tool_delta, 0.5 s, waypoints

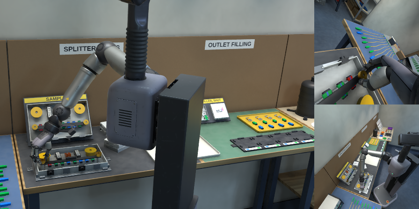R -398 807 1438, 0 100 0, -74 0 -67, 17, tips 8 23 104, 21 51 105, 5 53 105, -8 36 47. Base. Camera 857, 2 36 93, 100 -6 0

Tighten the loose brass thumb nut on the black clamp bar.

R500501500500499469515t501492500i500512500m501508500r500499502 B500500500
